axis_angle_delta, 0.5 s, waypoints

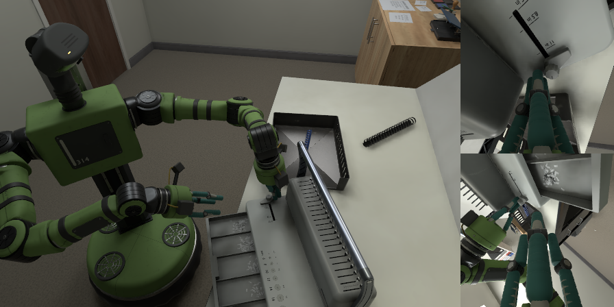R 462 254 97, 10 85 -52, -4 -52 -85, 33. L 495 440 56, 9 19 -98, -48 -85 -21, 2. Camera 922 86 722, -67 33 -67, 48 88 -5

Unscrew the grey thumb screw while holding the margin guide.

right position: 2.1 8.2 -2.3; rotation: 0.99 -0.07 -0.11 17.4; gripper: 2.6
left position: 0.1 -1.0 3.5; rotation: -0.57 0.21 -0.79 9.5; gripper: 3.1
